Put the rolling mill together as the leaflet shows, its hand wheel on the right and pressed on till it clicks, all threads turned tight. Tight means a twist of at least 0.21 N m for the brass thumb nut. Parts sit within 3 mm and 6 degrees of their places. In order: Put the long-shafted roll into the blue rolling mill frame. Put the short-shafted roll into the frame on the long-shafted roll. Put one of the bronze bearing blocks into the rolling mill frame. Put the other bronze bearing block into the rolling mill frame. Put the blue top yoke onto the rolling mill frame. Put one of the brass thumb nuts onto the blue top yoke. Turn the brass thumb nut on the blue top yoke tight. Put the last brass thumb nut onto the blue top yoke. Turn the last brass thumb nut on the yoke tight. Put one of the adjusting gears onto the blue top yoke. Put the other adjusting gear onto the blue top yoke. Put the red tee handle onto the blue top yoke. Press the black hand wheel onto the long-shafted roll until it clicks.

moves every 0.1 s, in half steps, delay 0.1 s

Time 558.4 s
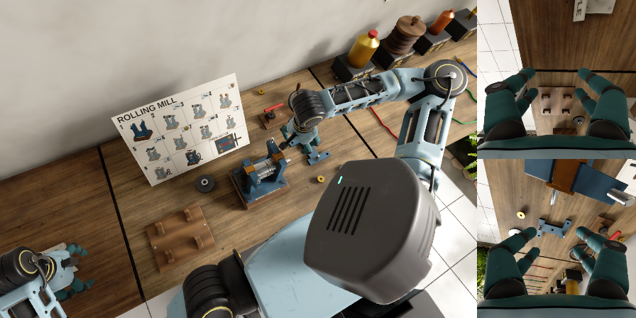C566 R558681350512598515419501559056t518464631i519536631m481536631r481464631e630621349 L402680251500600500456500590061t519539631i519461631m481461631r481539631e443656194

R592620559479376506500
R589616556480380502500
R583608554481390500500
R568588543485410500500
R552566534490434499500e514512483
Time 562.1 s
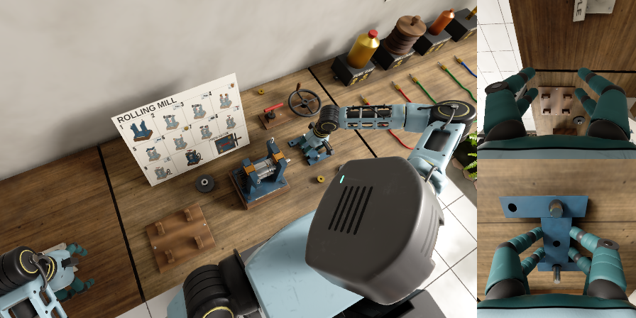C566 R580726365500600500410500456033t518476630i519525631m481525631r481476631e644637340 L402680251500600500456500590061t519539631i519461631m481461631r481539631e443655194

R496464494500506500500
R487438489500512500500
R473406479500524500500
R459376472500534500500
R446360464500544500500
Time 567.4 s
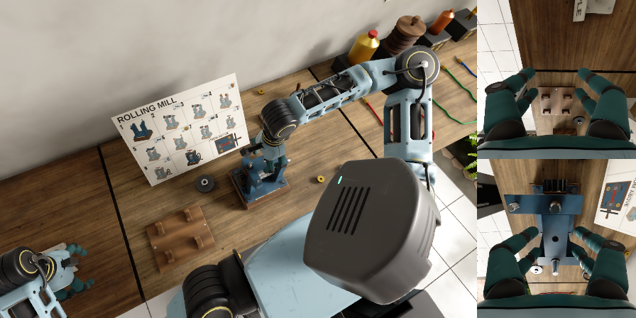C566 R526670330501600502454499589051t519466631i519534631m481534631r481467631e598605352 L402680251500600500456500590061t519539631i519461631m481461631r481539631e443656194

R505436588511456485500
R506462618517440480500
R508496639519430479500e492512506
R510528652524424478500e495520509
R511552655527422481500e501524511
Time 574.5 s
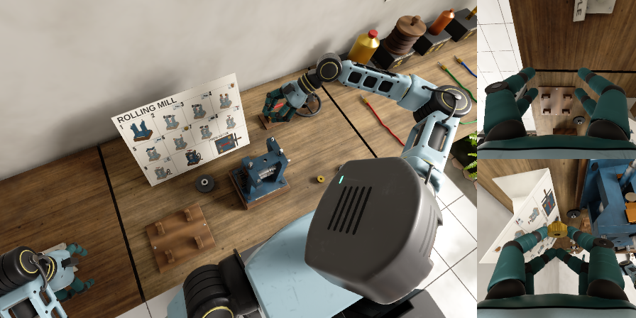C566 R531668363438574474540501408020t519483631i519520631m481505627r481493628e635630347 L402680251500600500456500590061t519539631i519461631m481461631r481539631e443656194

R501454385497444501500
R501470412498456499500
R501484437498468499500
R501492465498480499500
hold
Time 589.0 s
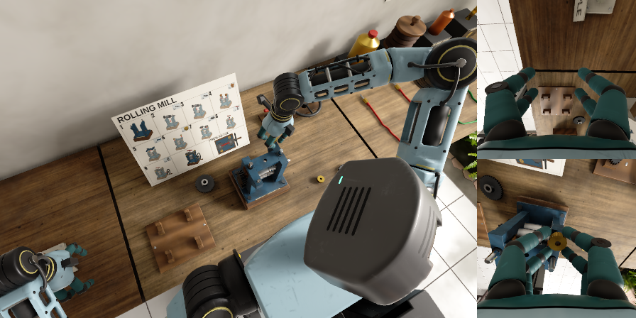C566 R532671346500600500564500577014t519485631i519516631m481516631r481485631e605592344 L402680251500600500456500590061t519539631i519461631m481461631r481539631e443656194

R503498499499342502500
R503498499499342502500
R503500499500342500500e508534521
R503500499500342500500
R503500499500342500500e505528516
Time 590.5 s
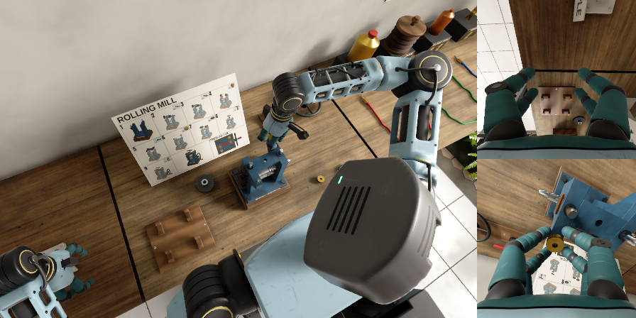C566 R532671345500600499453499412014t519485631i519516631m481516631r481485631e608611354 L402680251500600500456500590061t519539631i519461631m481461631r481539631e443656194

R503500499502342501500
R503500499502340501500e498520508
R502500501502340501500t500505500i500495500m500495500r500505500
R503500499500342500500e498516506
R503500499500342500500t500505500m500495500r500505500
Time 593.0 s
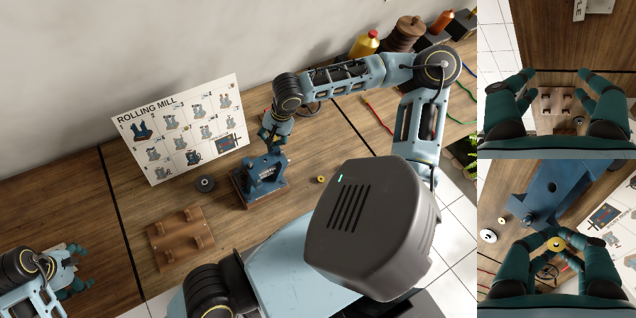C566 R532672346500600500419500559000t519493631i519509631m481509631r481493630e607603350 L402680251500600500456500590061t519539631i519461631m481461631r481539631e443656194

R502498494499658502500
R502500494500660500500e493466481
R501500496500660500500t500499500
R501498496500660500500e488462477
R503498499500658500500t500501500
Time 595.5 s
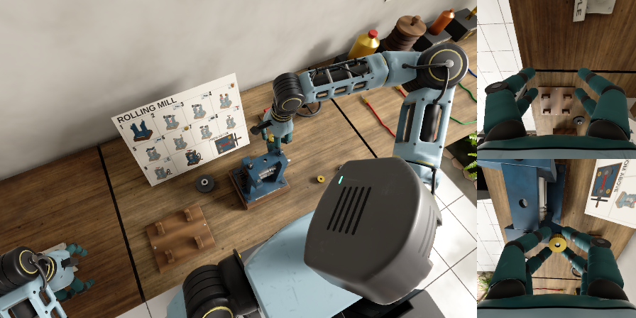C566 R532671345500600500431500572014t519485631i519515631m481515631r481485631e607602350 L402680251500600500456500590061t519539631i519461631m481461631r481539631e443656194

R503500499500340500500e502528513
R503500499500342500500
R503500499500342500500e503526511
R503500499500342500500
R503500499500342500500e499522510
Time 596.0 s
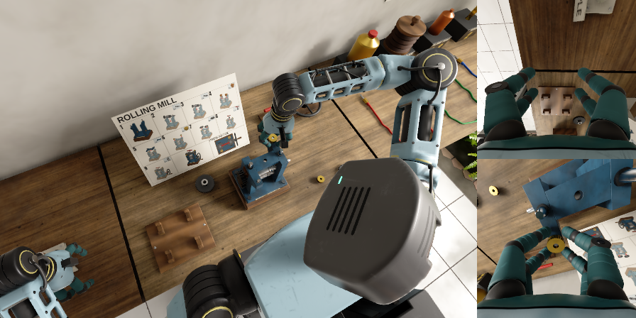C566 R532672345500600500405500469014t519485631i519515631m481515631r481485631e608608352 L402680251500600500456500590061t519539631i519461631m481461631r481539631e443656194

R503500499500342500500
R503500499500342500500e501520509
R503500499499342502500
R504498499499340502500e500520506
R504500499501340503500
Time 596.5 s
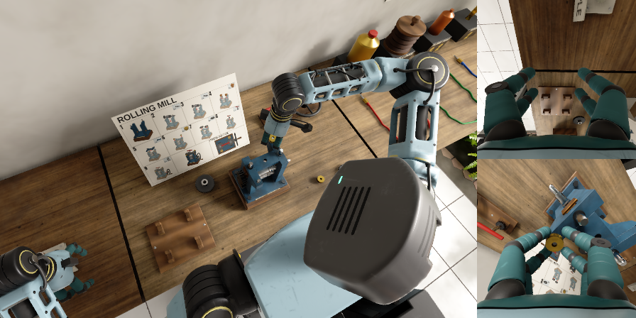C566 R532672345500600499486499401014t519485631i519515631m481515631r481485631e608613354 L402680251500600500456500590061t519539631i519461631m481461631r481539631e443656194

R504500499502340501500t500505500i500495500m500495500r500505500e498516506
R503500499502342501500
R503500499502342501500t500503500m500495500r500505500
R501500498500342500500t500501499i500498499m500498499r500503499e498518506
R501500498500358500500t500505498i500492497m500492497r500508497
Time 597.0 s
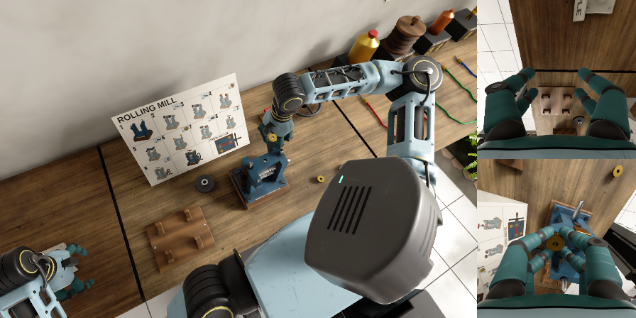C566 R532672346500600500583500444005t519489631i519511631m481510631r481489631e608617356 L402680251500600500456500590061t519539631i519461631m481461631r481539631e443656194

R501498498500440500500t500509496i500487494m500487494r500513494
R501498496500536500500t499509497i500486494m500487494r500513494e501494498
R501498496500612500500
R501498496500646500500e502478494
R501498496500658500500i500492496
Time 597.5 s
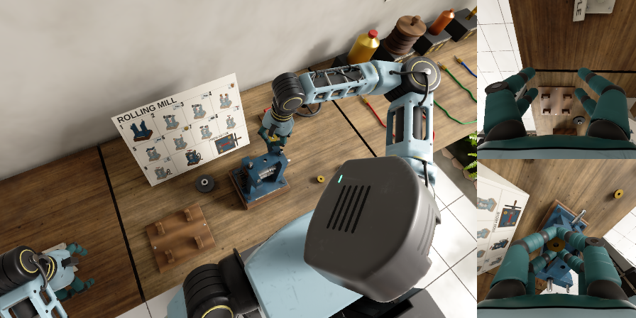C566 R532672346500600499574500433000t519494629i519505629m481506629r481494629e608616355 L402680251500600500456500590061t519539631i519461631m481461631r481539631e443656194

R501498496500660500500t500504498i500494497m500491496r500508496
R501498496500662500500t500503499i500495498m500493497r500507497e498478493
R501498496500660500500t500502499i500496498r500506497
R501498496500660500500i500496499m500494498r500506498e497474491
R501498496500658500500i500497499m500495498r500505498
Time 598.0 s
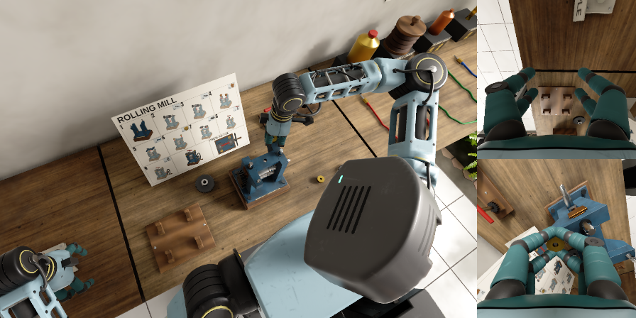C566 R532672346500600500472500404000t519494629i519505629m481506629r481493630e608612354 L402680251500600500456500590061t519539631i519461631m481461631r481539631e443656194

R503498499500658500500t499502499e497474491
R503498497498658499500i500498499
R505498497498658499500t499502500m500496499r500505498e497474491
R505498497498660499500
R506498496500660500500m500496498e495474488
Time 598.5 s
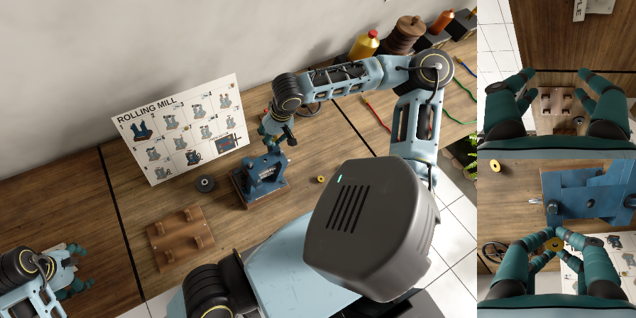C566 R532672346500600500401500483000t519493630i519506629m481506630r481493630e608607352 L402680251500600500456500590061t519539631i519461631m481461631r481539631e443656194

R504498495500660500500m500496498
R504498495500658500500t500501499i500499499m500498499r500503499e496470486
R504498495500658500500i500499500m500499500r500501500
R504498495500658500500t500499500i500500501e495468484
R502498494500658500500r500499500
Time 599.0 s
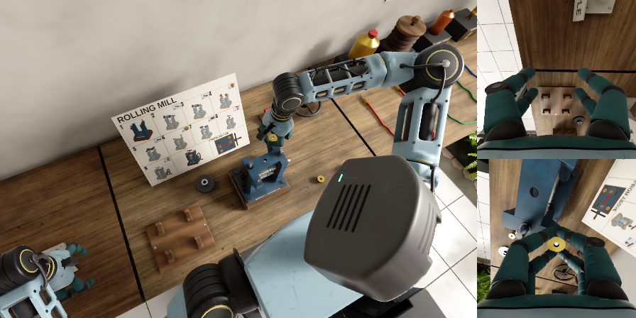C566 R532672346500600500442500581000t519493630i519508630m481508631r481494630e607602350 L402680251500600500456500590061t519539631i519461631m481461631r481539631e443656194

R502500494500658500500i500499500r500501500e492466480
R501500496500658500500m500498499r500499500
R501500496500660500500i500499499m500499499e489462475
R501500496500660500500
R503500497500660500500t500498501i500501500m500501500r500497501e488460473
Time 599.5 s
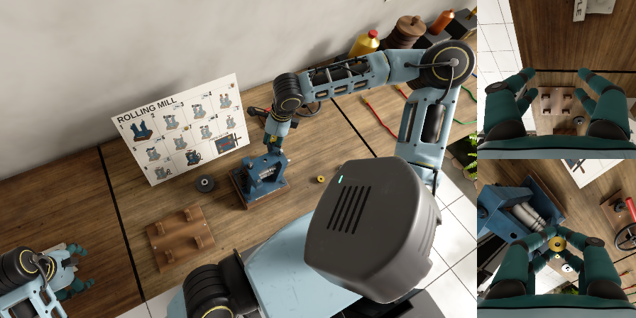C566 R532672346500600500547500588000t519492630i519508631m481509631r481494630e606595345 L402680251500600500456500590061t519539631i519461631m481461631r481539631e443656194

R503500497500650500500t500495501i500504500m500503500r500494501
R505500497500608500500t500493501i500506500m500505500r500492501
R505500497500560500500i500506500m500505500r500493500
Ri500506500m500505500r500496500
R505498497i500505501
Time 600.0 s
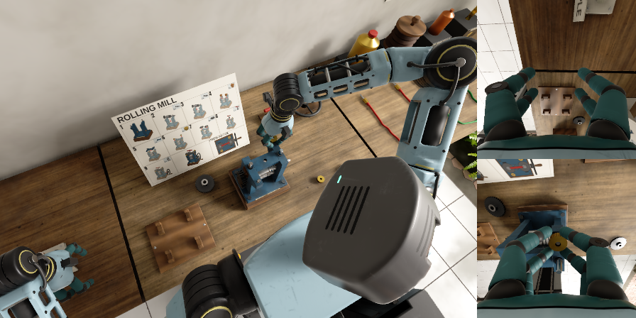C566 R532672346500600500593500537012t519486631i519514631m481514631r481486631e604590342 L402680251500600500456500590061t519539631i519461631m481461631r481539631e443656194

R504498499500502500500m500501500
R503498499i500500501
Ri500499500
R503500499
R503500499500472500500
R503500499500426500500e505516512
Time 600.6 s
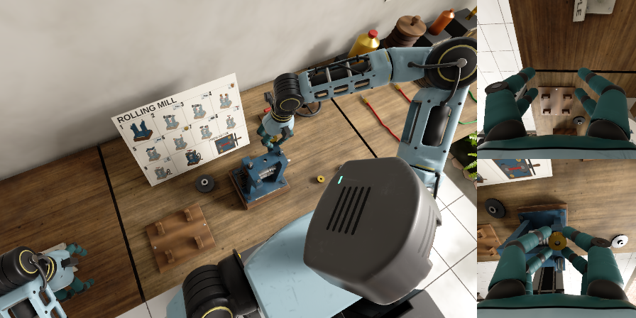C566 R532672345500600500592500539014t519485631i519516631m481515631r481485631e604590342 L402680251500600500456500590061t519539631i519461631m481461631r481539631e443656194

R503500499500380500500
R503500499499354502500e512534523
R503500499499344502500
R504498501501342503500
R504500499501342503500e508534521
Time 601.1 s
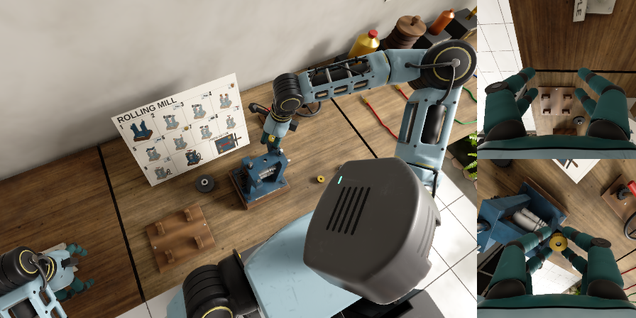C566 R532672345500600500522501597014t519485631i519516631m481515631r481485631e606597347 L402680251500600500456500590061t519539631i519461631m481461631r481539631e443656194

R504500499500342500500
R503500499500342500500
R502500501500342500500e503530516
R502500501500342500500
R503500499500342500500e502526513
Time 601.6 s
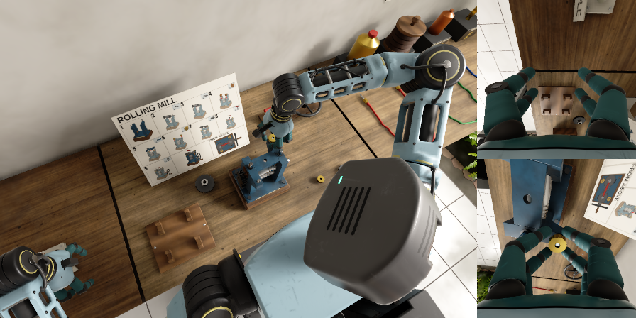C566 R532672346500600500422500563014t519485631i519516631m481515631r481485631e607603350 L402680251500600500456500590061t519539631i519461631m481461631r481539631e443656194

R503498499499340502500
R503500499499340502500e503524511
R503500499500342500500
R503500499502342501500
R503498499502342501500e497524510
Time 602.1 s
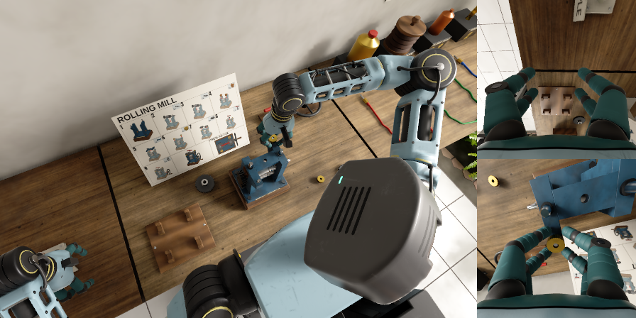C566 R532672345500600500409500458014t519485631i519516631m481515631r481485631e608609353 L402680251500600500456500590061t519539631i519461631m481461631r481539631e443656194

R503500499500342500500
R504500499500342500500e499522508
R503500499500342500500
R503500499500340500500e500518506
R503500499502340501500
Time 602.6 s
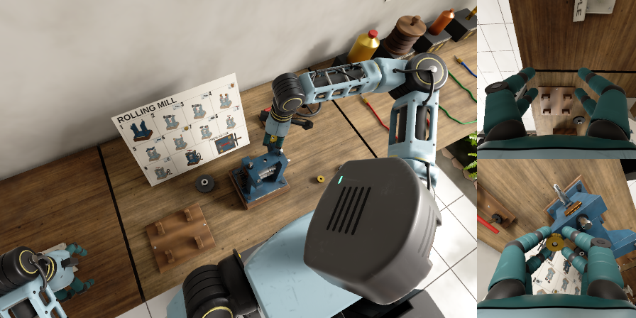C566 R532672346500600499498499400014t519485631i519516631m481515631r481485631e608614355 L402680251500600500456500590061t519539631i519461631m481461631r481539631e443656194

R503500499502340501500t500505500i500495500m500496500r500504500e503514505
R503500499499342502500
R503498499500342500500t500503500i500495500m500496500r500504500
R503500499500342500500t499501500i500498500m500499500r500501500e498518506
R501498498501394503500t499505498i500493497m500494498r500506498
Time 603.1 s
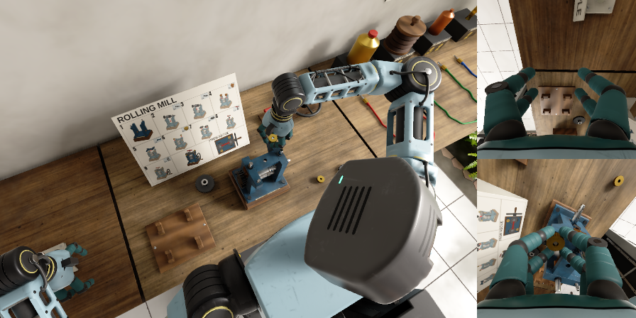C566 R532672346500600500589500454005t519490631i519511631m481512631r481489631e608617356 L403680251500600500456500590061t519539631i519461631m481461631r481539631e443656194

R501500496500488500500t499508496i500488494m500489495r500511495
R501498496500578500500t500510496i500486493m500486494r500514494e503488497
R504498495500634500500m500490496r500510496
R504498495500654500500i500489495m500491496r500509496
R502498494500660500500m500491496e500480494
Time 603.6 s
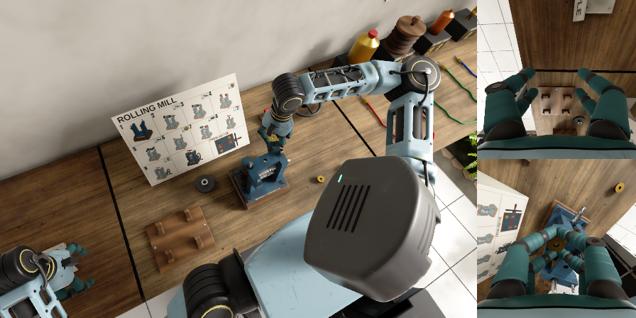C566 R532672346500600500568500426000t519495629i519505628m481506629r481494629e608616355 L402680251500600500456500590061t519539631i519461631m481461631r481539631e443656194

R501498496500662500500t499504498i500493497m500492497r500508497
R501498496500662500500t499502499i500495499m500494498r500506498e498476493
R501498498500662500500t499501499i500497499m500496498r500504498
R501498498498660499500t499500500i500498500m500497499r500503499e496474492
R503498499498660499500i500501500m500499500r500502500
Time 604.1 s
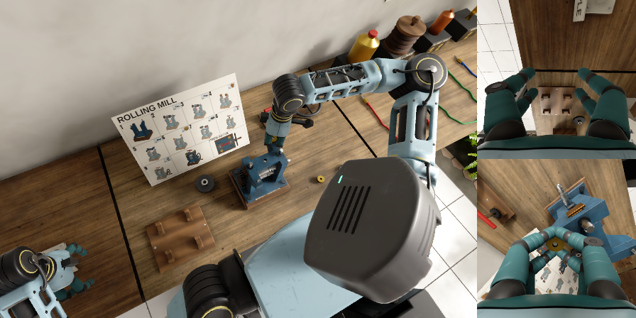C566 R532672346500600500462500407000t519494629i519504629m481506629r481493629e608612354 L402680251500600500456500590061t519539631i519461631m481461631r481539631e443656194

R503498499498658499500t499500500r500501500
R503498497500660500500m500499500e497476491
R503498497500658500500t500499500i500501500m500499500r500500499
R506498496500658500500m500501500r500499500e497474489
R506500496498658499500t500501500m500499500r500501500e495474488
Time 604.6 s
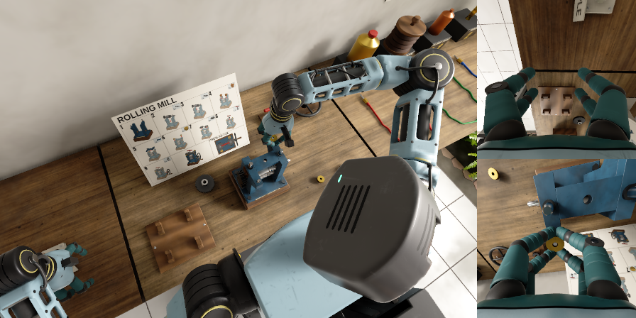C566 R532672346500600500400500493000t519493630i519506630m481507630r481493629e608607352 L402680251500600500456500590061t519539631i519461631m481461631r481539631e443656194

R506498496498660499500t499503500i500497499m500497499r500503499
R504498495500660500500t499504499i500494498m500494498r500505498e494470486
R502500494500660500500i500494498m500495498
R502500494500658500500t500501499i500496498m500496498r500502499e493468483
R502498494500658500500i500498499m500498499r500501500
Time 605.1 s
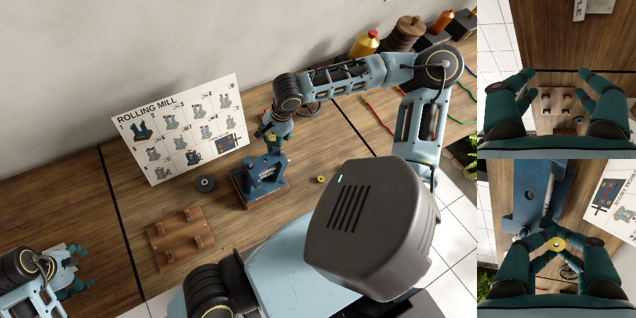C566 R532672346500600500450500587000t519494630i519507630m481508630r481495629e607602349 L402680251500600500456500590061t519539631i519461631m481461631r481539631e443656194

R502498494500658500500t500499500m500499500r500499501e492464480
R502498494500658500500i500499500
R501500496500658500500m500499500r500498501e490464478
R501500496500658500500t500499500i500499500r500498500
R503500497500660500500t500496501i500502500m500502500r500495501e486460472
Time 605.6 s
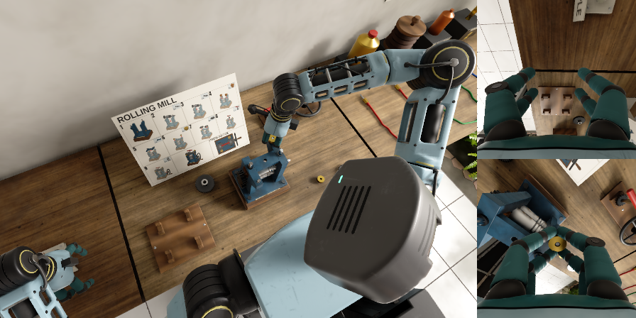C566 R532672346500600500555500583000t519493630i519508631m481509631r481494630e605595345 L402680251500600500456500590061t519539631i519461631m481461631r481539631e443656194

R503500497500634500500t500493501i500506500m500505500r500492501
R503500497500586500500i500507500m500505500r500492501
Rt500495500i500507501m500505500r500494501
Ri500506501
hold
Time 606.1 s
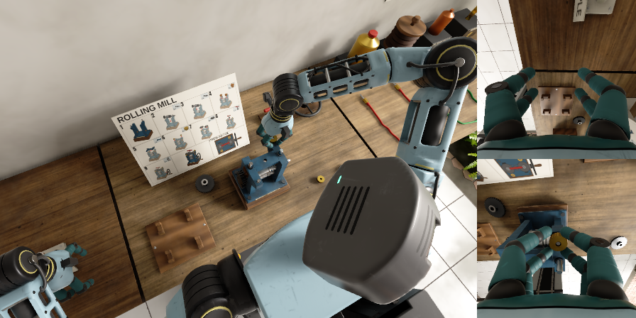C566 R532672345500600500593500537014t519485631i519515631m481515631r481486631e604590342 L402680251500600500456500590061t519539631i519461631m481461631r481539631e443656194

hold
R504498501500452500500i500499500
R503498503502406501500m500499500e510524516
R505498504502366501500
R506500502502354501500e512534523
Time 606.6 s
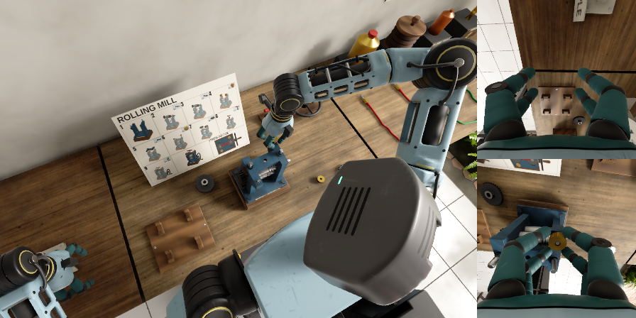C566 R532672346500600500571500570015t519484631i519516631m481515631r481485631e605593344 L402680251500600500456500590061t519539631i519461631m481461631r481539631e443656194

R504500499500350500500
R503500499500348500500e506532521
R503500499500348500500
R503500499500348500500e505530516
R503500499500350500500
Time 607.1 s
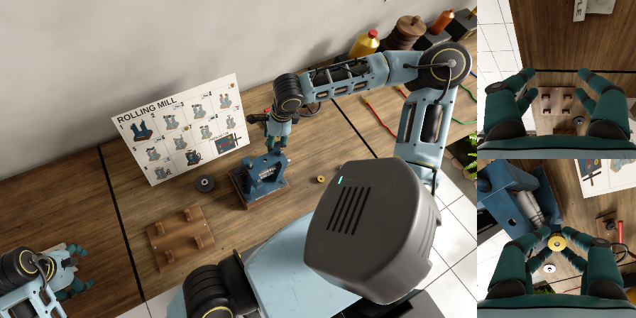C566 R532672346500600500473500596015t519484631i519516631m481515631r481485631e607600349 L402680251500600500456500590061t519539631i519461631m481461631r481539631e443656194

R504500499500350500500e504526514
R503500499500350500500
R504500499500348500500t500494500i500506500m500507500r500493500
R502498501500348500500t500491500i500510500m500510500r500490500e502526513
R503500499500348500500
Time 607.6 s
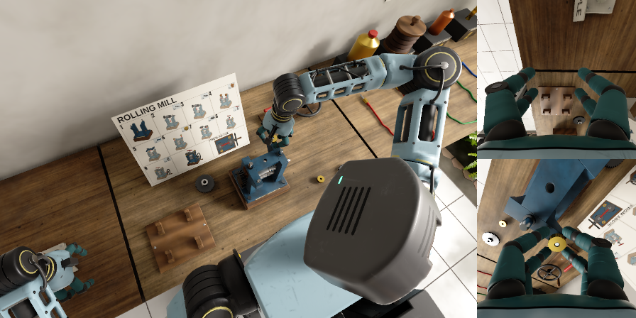C566 R532672346500600500403500523024t519480631i519520631m481519631r481480631e608606352 L402680251500600500456500590061t519539631i519461631m481461631r481539631e443656194

R503500499500348500500e499520508
R503500499500348500500i500502500
R503498499500348500500
R502500501502358501500m500501500e499520508
R499500502502396501500
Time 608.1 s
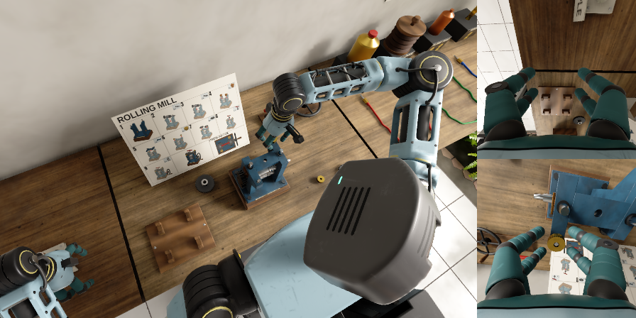C566 R532672346500600500432500426033t519475631i519525631m481525631r481475631e609611354 L402680251500600500456500590061t519539631i519461631m481461631r481539631e443656194

R495498503503442503500
R487496506506478508500
R480496508506494513500
R480496508506500513500
R486496506505500510500
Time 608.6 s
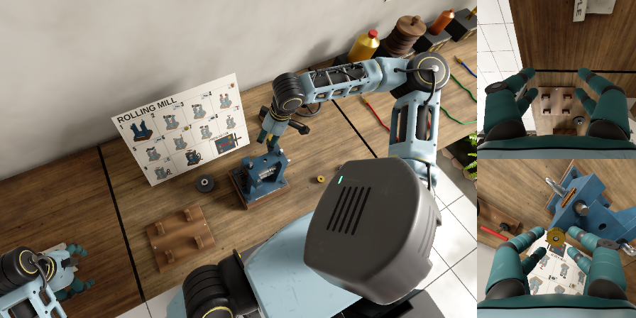C566 R529672347494600503453500412033t519475631i519525631m481525631r481475631e608612354 L402680251500600500456500590061t519539631i519461631m481461631r481539631e443656194

hold
R497498501
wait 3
R504500499
R504500499500502500500t500506500i500494500m500494500r500507500
Rt500504500i500495499m500496499r500505499
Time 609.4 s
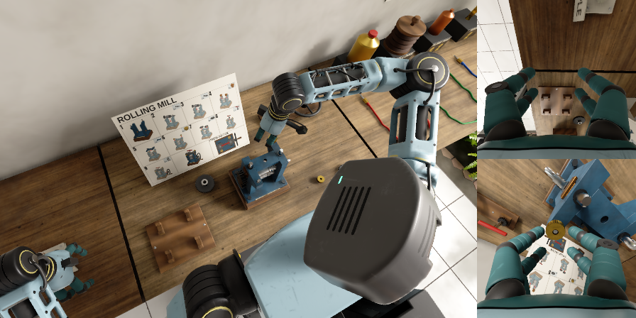C566 R528671348492600504453500412033t519476631i519525631m481525631r481475631e608612354 L402680251500600500456500590061t519539631i519461631m481461631r481539631e443656194

R504500501t500513496i500479493m500479493r500522492
Rt500499500i500495500m500496500r500505500
Ri500502501m500498501r500502501
Rm500502503r500497503
Rt500513496i500481493m500485494r500515494
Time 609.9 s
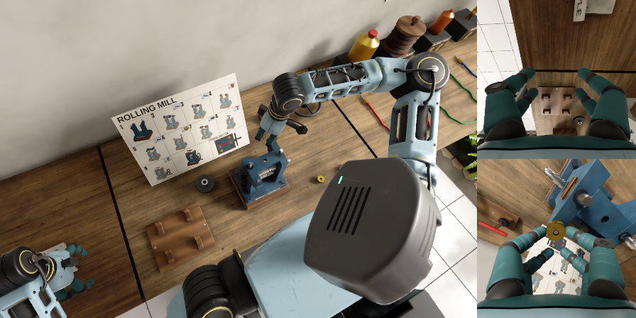C566 R528671348492600504452500412026t519478631i519520631m481515630r481486630e608612354 L402680251500600500456500590061t519539631i519461631m481461631r481539631e443656194

Rt500526489i500463480m500467481r500532480
Rt500532482i500454467m500460469r500539468
Rt500530483i500456468m500469475r500531474
R503498499500504500500i500455468m500469475r500531475
R506498502500522500500t499529485m500469476r500530476
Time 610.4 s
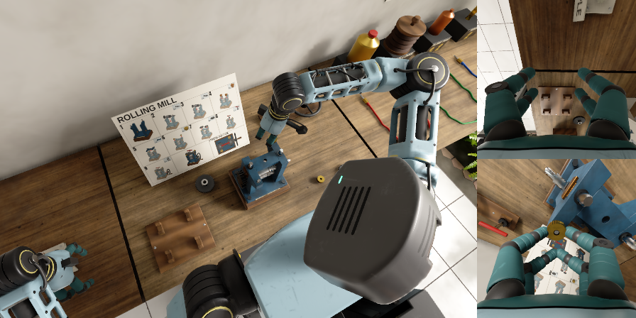C566 R528672349492600504452500412020t519482629i519518631m481505627r481496626e608612354 L402680251500600500456500590061t519539631i519461631m481461631r481539631e443656194

R507498504500546500500
R511498506500574500500e500484494
R514498509500594500500e498480493
R517498507500604500500e499478491
R517498506500602500500t501529485i500456469m500470477e498482493
